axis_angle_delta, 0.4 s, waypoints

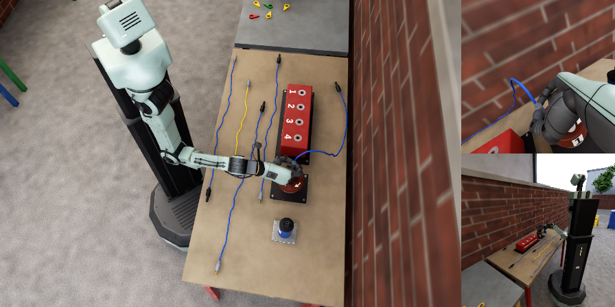R 423 395 1009, -17 85 -50, 98 20 0, 3, tips 23 40 127, 24 70 130, 8 54 76, -14 51 67. Base. Camera 893 -125 2345, -43 21 -88, 52 85 -6

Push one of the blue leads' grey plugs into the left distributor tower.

position: -0.1 -0.3 -0.6; rotation: -0.98 -0.21 0.00 4.9; gripper: 0.0; thumb: 0.4 2.9 -1.7; index: 0.7 -2.9 -2.2; middle: 0.0 0.0 0.0; ring: 0.0 0.0 0.0
base: 0.0 0.0 0.0
